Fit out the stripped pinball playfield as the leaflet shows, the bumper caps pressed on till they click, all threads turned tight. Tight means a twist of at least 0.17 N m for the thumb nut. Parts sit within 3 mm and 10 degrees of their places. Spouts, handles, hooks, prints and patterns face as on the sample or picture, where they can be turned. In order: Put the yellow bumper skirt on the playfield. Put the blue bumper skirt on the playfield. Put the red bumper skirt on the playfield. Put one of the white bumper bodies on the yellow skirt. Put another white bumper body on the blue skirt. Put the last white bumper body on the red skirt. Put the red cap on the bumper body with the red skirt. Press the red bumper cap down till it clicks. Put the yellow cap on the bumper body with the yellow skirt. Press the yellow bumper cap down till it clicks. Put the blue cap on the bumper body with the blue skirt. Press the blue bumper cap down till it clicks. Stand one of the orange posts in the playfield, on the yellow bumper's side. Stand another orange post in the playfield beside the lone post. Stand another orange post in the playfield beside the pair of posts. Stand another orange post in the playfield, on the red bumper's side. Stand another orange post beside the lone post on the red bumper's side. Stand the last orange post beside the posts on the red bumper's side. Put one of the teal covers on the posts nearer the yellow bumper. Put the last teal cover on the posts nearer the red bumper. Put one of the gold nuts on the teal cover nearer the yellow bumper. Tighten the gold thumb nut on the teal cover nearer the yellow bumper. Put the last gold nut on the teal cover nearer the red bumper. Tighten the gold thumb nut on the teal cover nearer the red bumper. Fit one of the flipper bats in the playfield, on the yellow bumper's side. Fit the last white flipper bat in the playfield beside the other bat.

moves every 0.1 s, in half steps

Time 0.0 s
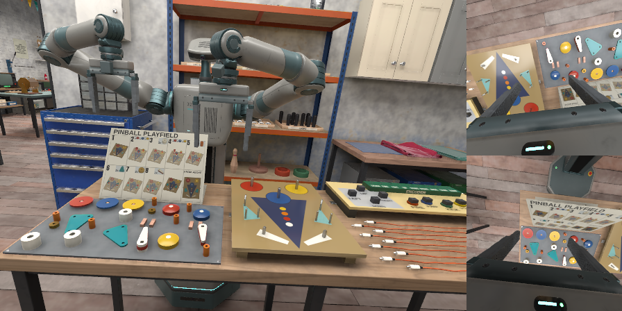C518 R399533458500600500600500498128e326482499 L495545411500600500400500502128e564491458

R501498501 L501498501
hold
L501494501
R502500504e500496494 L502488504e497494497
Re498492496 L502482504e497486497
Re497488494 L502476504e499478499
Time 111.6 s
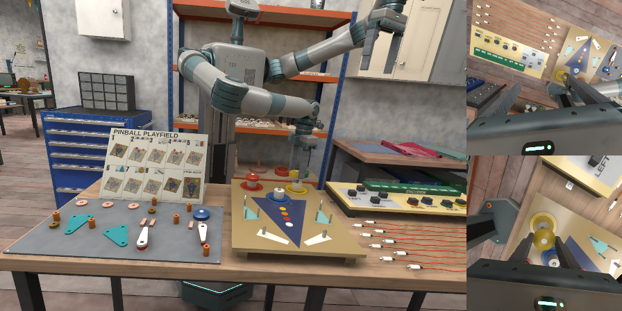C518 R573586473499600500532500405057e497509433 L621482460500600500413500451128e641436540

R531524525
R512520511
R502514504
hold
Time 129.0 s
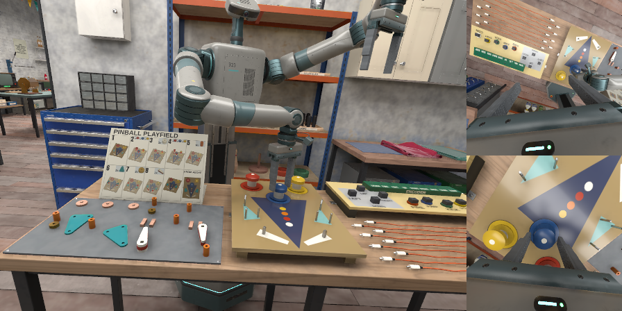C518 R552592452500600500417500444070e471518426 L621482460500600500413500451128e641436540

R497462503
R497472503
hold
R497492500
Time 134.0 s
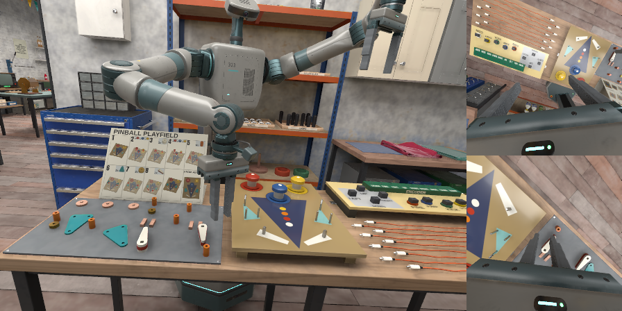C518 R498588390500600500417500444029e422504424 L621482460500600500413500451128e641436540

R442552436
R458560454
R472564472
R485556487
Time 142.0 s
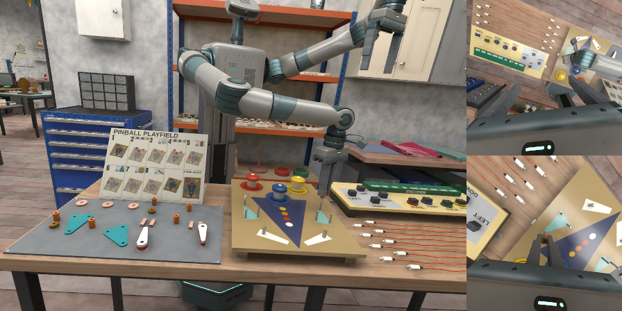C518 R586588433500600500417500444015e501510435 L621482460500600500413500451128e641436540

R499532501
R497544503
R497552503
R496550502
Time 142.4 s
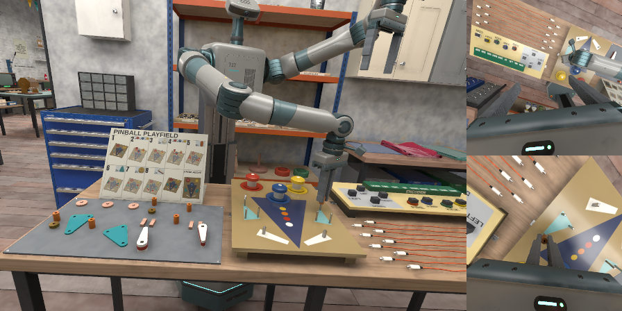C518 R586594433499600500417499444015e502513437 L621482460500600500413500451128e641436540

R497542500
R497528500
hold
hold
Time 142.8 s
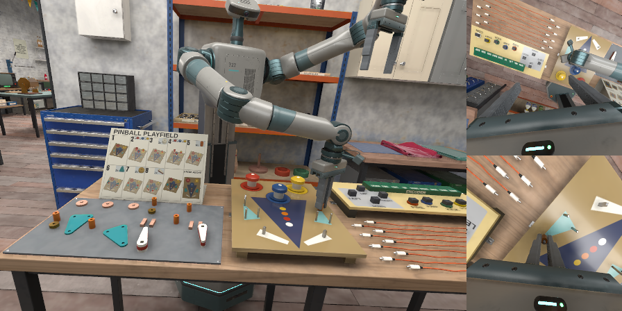C518 R586600433500600500417499444015e502516438 L621482460500600500413500451128e641436540

hold
R496500502500500500514
hold
hold
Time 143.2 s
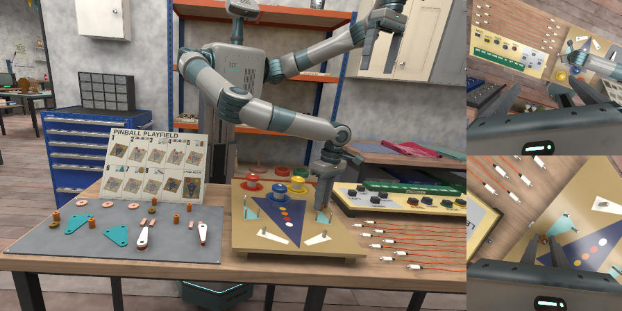C518 R586600433500600500417499444029e502516438 L621482460500600500413500451128e641436540

hold
R499492501
R499476501
R494456500
R482434499
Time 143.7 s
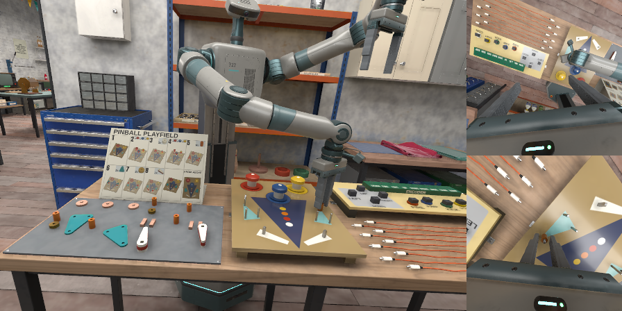C518 R586598433500600499417499444029e502515438 L621482460500600500413500451128e641436540

R460424496
R427432491
R394450485
R370472482
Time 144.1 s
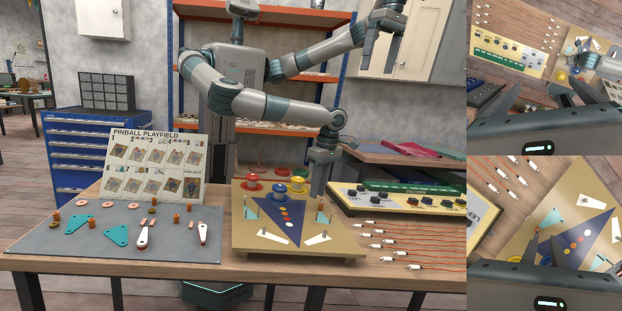C518 R577588432500600499417499444029e492510431 L621482460500600500413500451128e641436540

R356484480
R350492481
R348496481
R346498482
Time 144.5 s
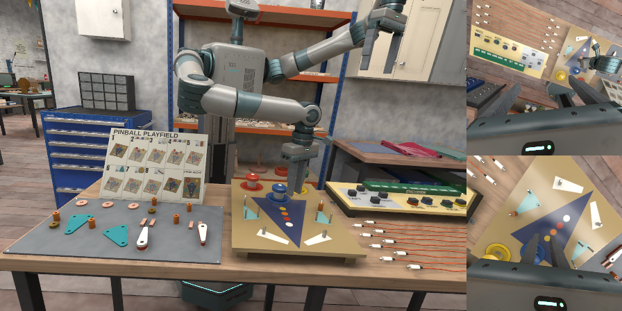C518 R558586429500600499417500444029e471509424 L621482460500600500413500451128e641436541

R346500482
R346500482
R346500482e354484497
R346498482
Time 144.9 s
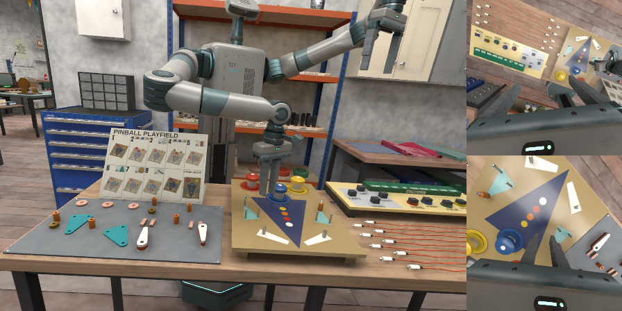C518 R532586425500600499417500444029e447508422 L621482460500600500413500451128e641436540

R348498481
R348498481
R348500481
R348498481
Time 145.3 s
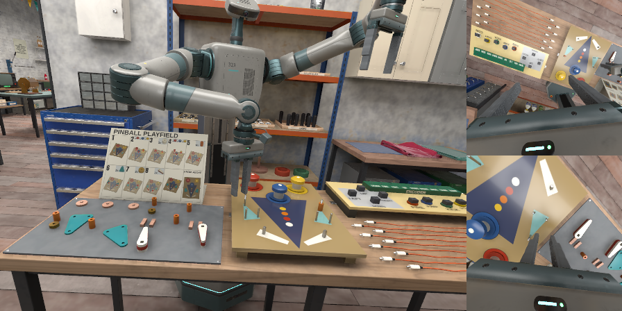C518 R509586421500600499417500444029e424505424 L621482460500600500413500451128e641436540

R348498481
R350502483
R356506483501500499500e379474553
R365514485
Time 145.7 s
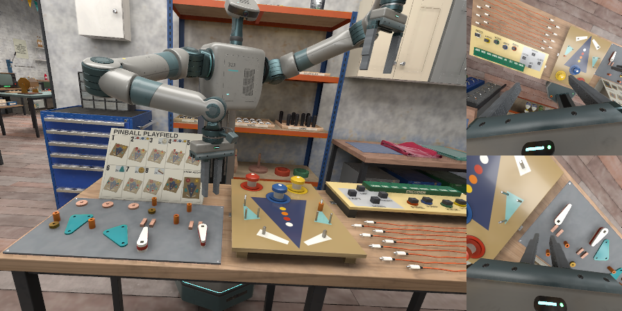C518 R486587418500600500417500444029e403502431 L621482460500600500413500451128e641436540

R376522485
R390536487
R407550489
R432560492
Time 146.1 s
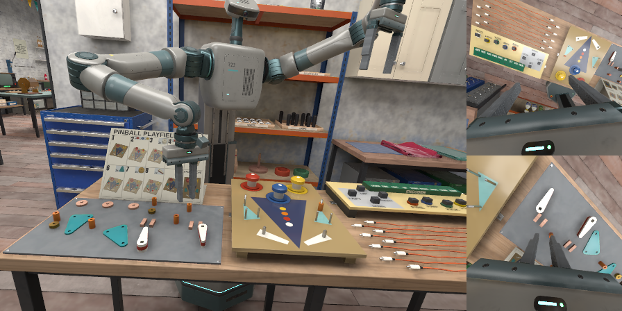C518 R469590416501600500417501444029e389500439 L621482460500600500413500451128e641436540

R453564495
R473556497
R487546502
R497528503
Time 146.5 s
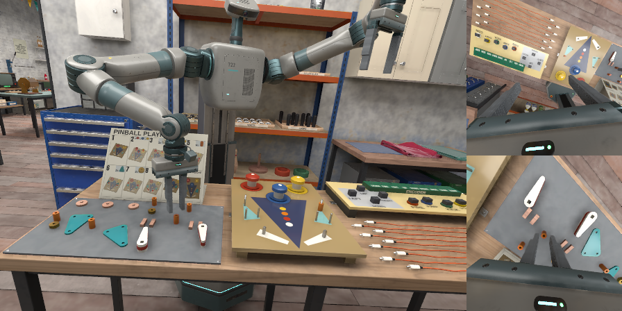C518 R462601414501600500417501444029e387502441 L621482460500600500413500451128e641436540

R500516503
hold
hold
R500500503
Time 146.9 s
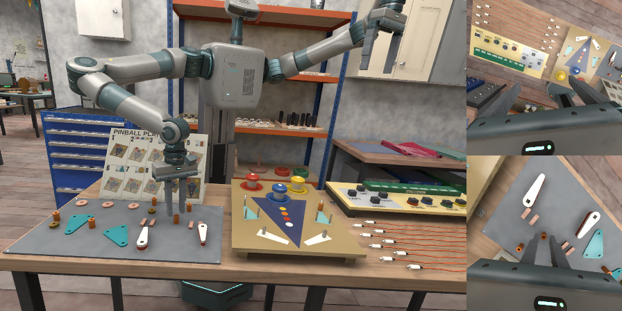C518 R462603414501600500417501444029e387503441 L621482460500600500413500451128e641436540

hold
R500498503
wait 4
R503496503
hold
hold
hold
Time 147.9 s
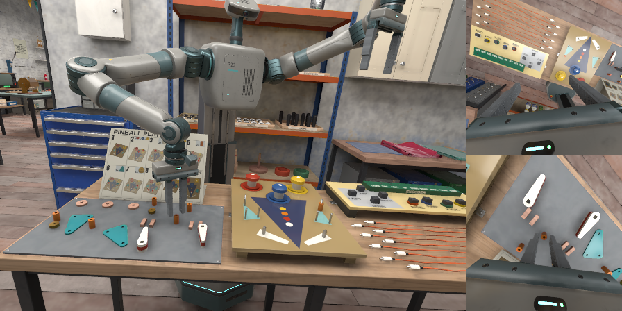C518 R462603414501600500417501444029e387503441 L621482460500600500413500451128e641436540

hold
R502512504499500501500
R502524504500500503500
R502534504
R501532501
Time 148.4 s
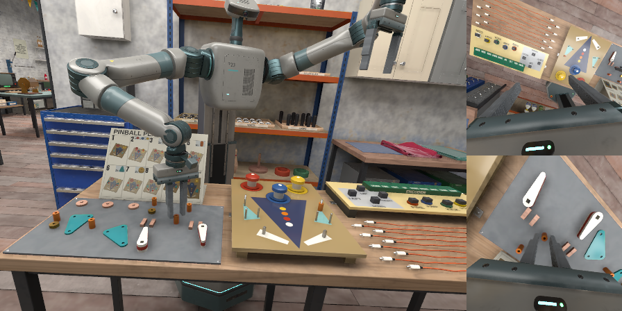C518 R462606415500600500417500444029e388505441 L621482460500600500413500451128e641436540

R501526501
R500516503e511506494
R500508503e508500494
hold
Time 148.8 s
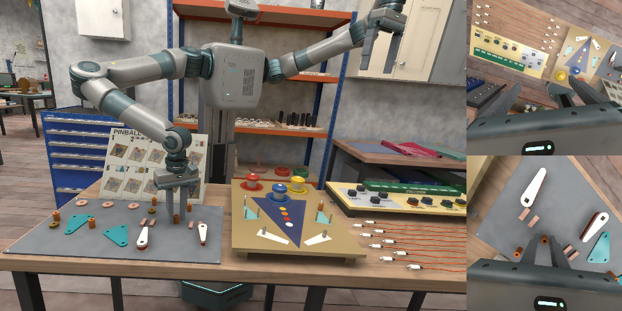C518 R462610415499600500417500444029e390506440 L621482460500600500413500451128e641436540

hold
hold
hold
R500498503500500500471
hold
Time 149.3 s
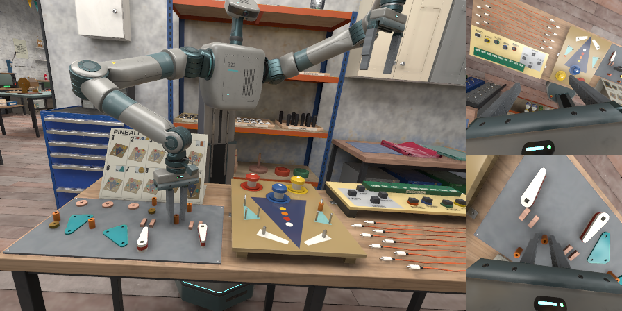C518 R462610415500600500417500444029e390506440 L621482460500600500413500451128e641436540

hold
hold
R500486503
R501466501
R507438501
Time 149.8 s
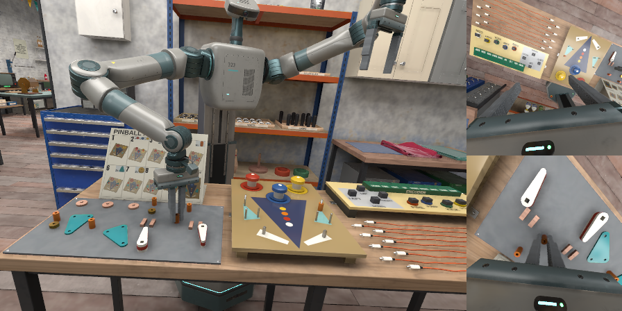C518 R462608415500600500417500444015e389505440 L621482460500600500413500451128e641436540

R518412501
R538400502
R562398503
R588410501
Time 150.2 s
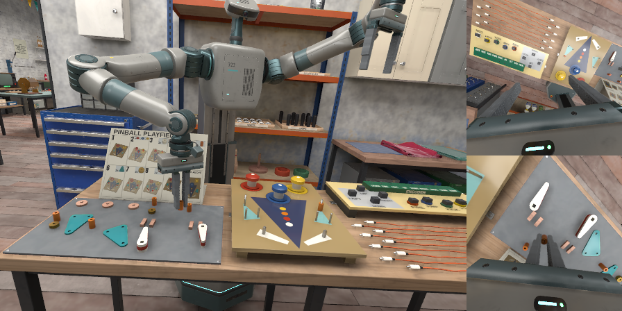C518 R467595414500600500417500444015e390501439 L620482460500600500413500451128e641436540

R610424500e584494446
R627444499e603498440
R640460500
R647474501
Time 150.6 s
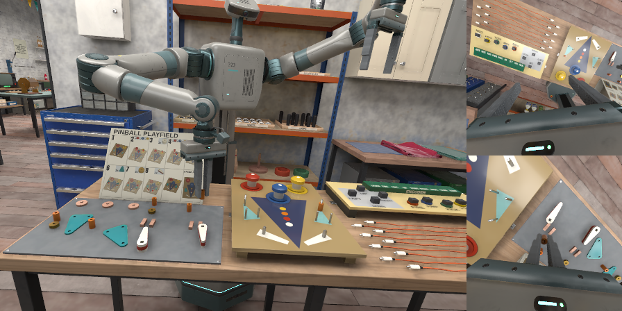C518 R485585414499600500417500444015e403500431 L621482460500600500413500451128e641436540

R653486501499500499500
R657492499
R659496501
R659496501
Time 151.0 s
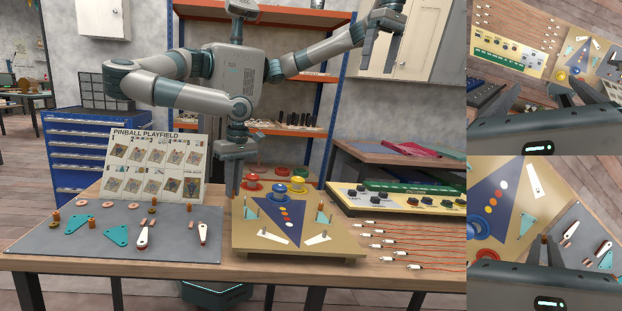C518 R506584414499600500417500444015e425504423 L621482460500600500413500451128e641436540

R659498501e657512478
R660498499e661508486
R659498501
R659496501
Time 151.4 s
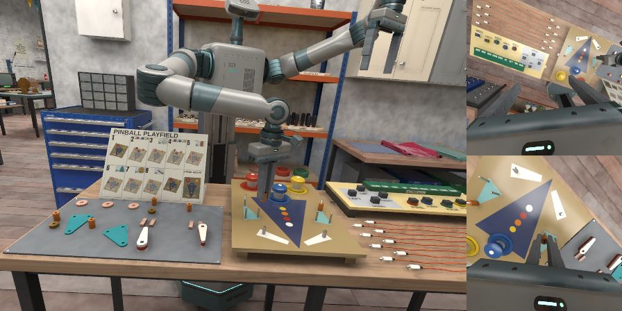C518 R530584414499600500417500444015e449505421 L621482460500600500413500451128e641436540

R659496501
R657498499
R654498499
R649500500
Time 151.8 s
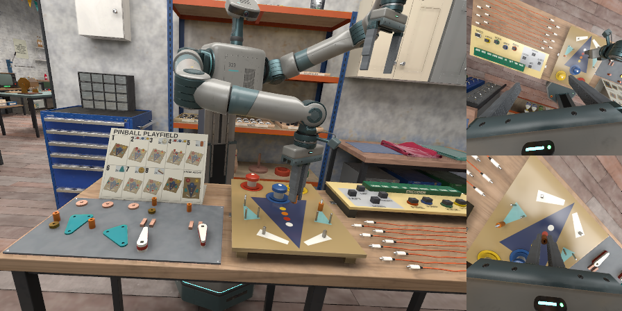C518 R558584414499600501417500444015e474506424 L621482460500600500413500451128e641436540

R642500499
R629504498
R615508499
R589514500
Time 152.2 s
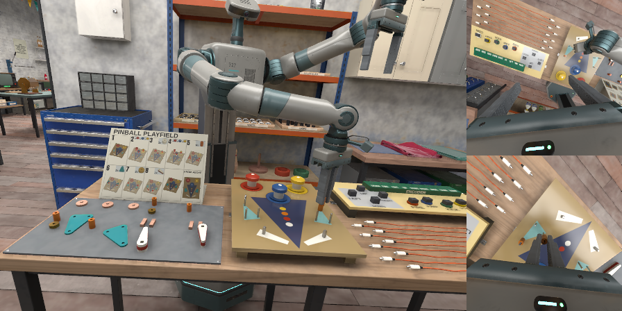C518 R577584414499600501417500444015e497506432 L621482460500600500413500451128e641436541

R557520500
R528522499
R510518498
hold
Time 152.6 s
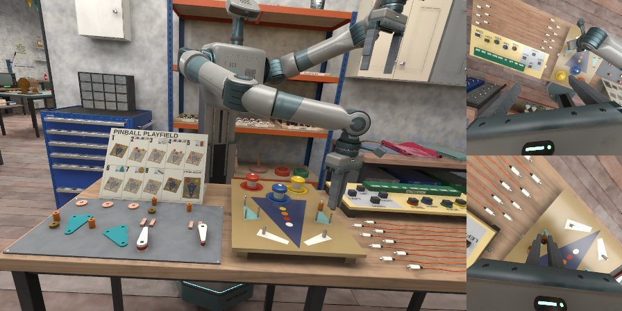C518 R587588414500600500417500444015e505507437 L621482460500600500413500451128e641436540

R497504500
hold
hold
hold
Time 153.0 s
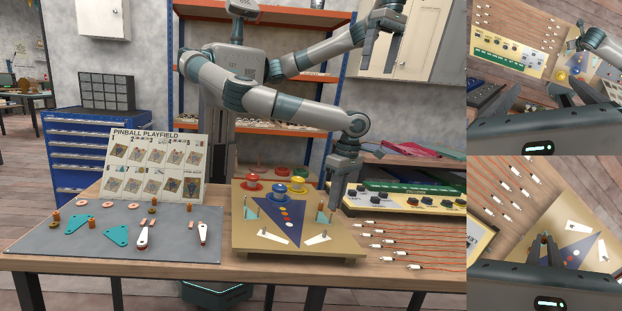C518 R587589413500600500417500444015e506507437 L621482460500600500413500451128e641436541

hold
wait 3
R493498502
hold
hold
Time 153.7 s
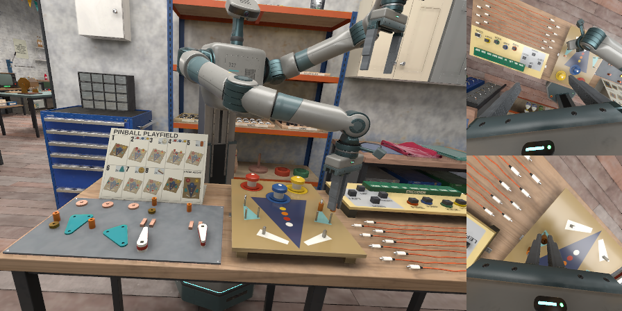C518 R587589413500600500417500444015e505507437 L621482460500600500413500451128e641436540

hold
R496498502
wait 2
R496504502
R496512502
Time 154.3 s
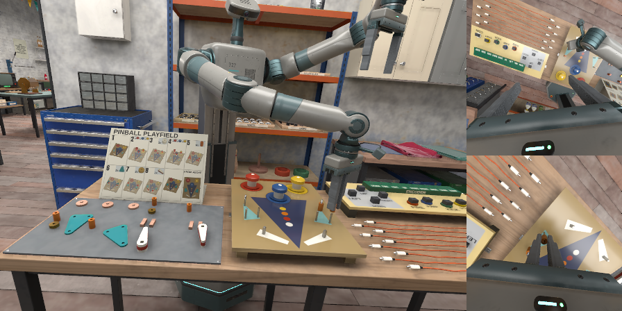C518 R587589413500600500417500444015e505507437 L621482460500600500413500451128e641436540

R496520502
R496528502
R499538501
R499544501
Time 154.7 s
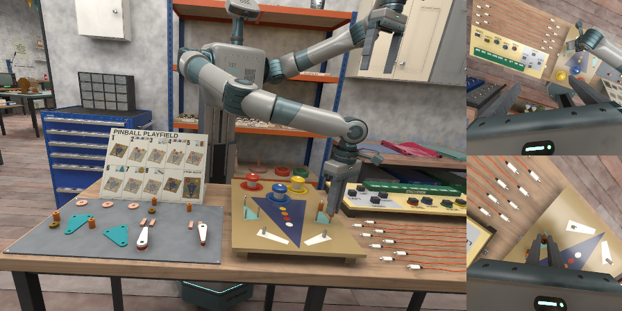C518 R587594413500600500417500444015e506510438 L621482460500600500413500451128e641436540

R497544500
R496536502
R496524502
hold
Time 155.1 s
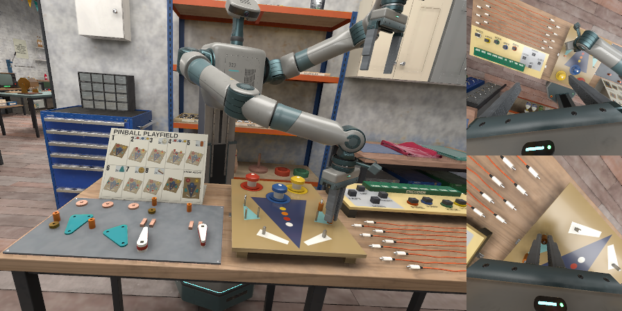C518 R586600413500600500417500444015e507513440 L621482460500600500413500451128e641436541

hold
hold
R496498502500500500514
hold
hold
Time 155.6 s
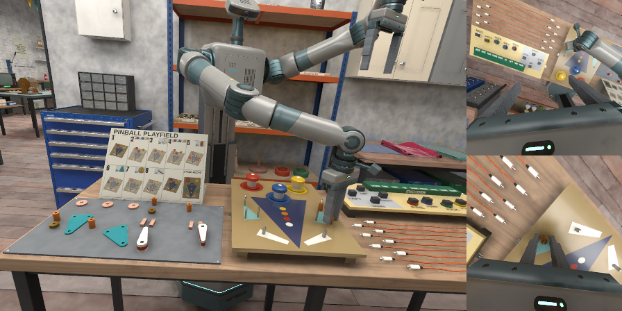C518 R586600413500600500417500444029e507513440 L621482460500600500413500451128e641436540

R497498503
R497494503
R497476503
R493456502
R473436506499498499500
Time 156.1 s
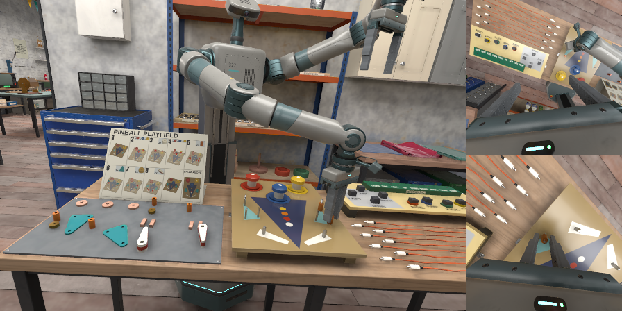C518 R586598413500600500417500444029e507512440 L621482460500600500413500451128e641436540

R447428511
R412438517501496499500
R384454521501496499500
R363472527503494500500
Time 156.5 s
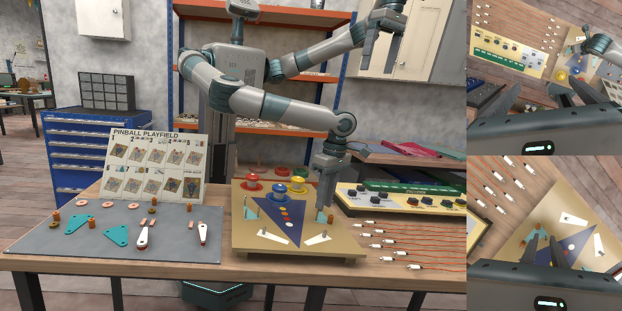C518 R577588415501600499418500443029e492508430 L621482460500600500413500451128e641436540

R350486529501494501500
R346494530501494501500
R343498530501494501500
R342500532501494501500
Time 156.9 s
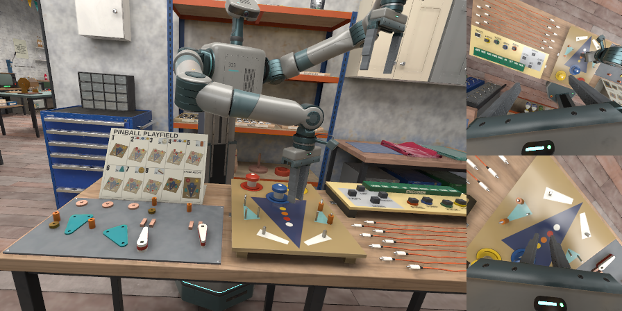C518 R554587419501600499420500440029e469508423 L621482460500600500413500451128e641436541

R342500532501494501500
R342500532501494501500
R342500532501494501500
R342500532501494501500
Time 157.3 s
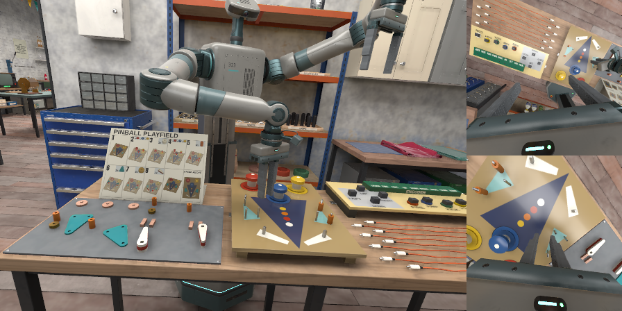C518 R533587422501600499422500438029e445507421 L621482460500600500413500451128e641436540

R343500533503494503500
R344500532501494501500e355482526
R346500530501494501500
R347500532501494501500
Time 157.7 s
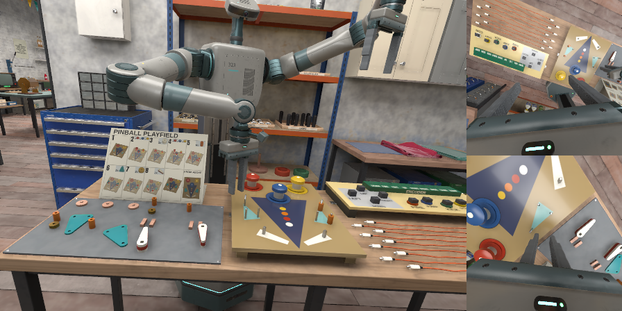C518 R506587427501600499424500435029e422505425 L621482460500600500413500451128e641436540

R353504531501494501500
R359512531501494501500
R367520528501494501500
R382532526
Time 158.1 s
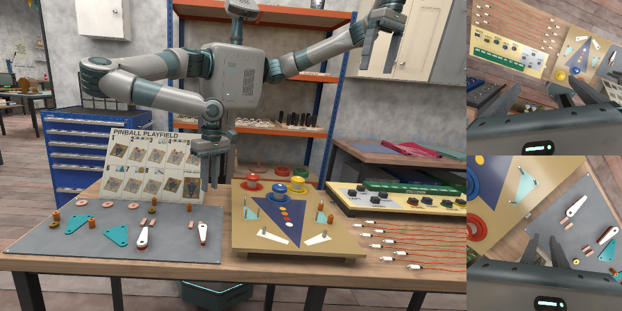C518 R486588431501600499426500433029e400503433 L621482460500600500413500451128e641436540

R399544522501496501500
R424556515500496500500
R447564511500496500500e469506523
R469558507e491512510
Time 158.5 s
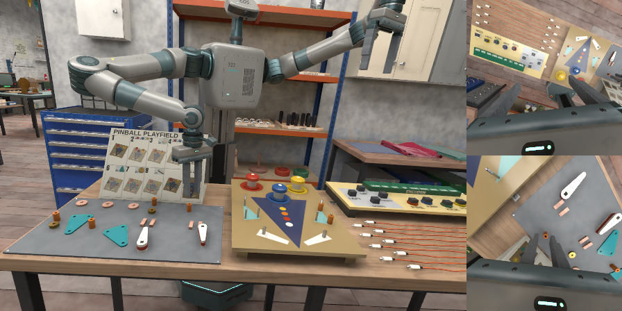C518 R470596434501600500428500431029e389503440 L621482460500600500413500451128e641436540

R485548505
R496530504
R500516503
hold
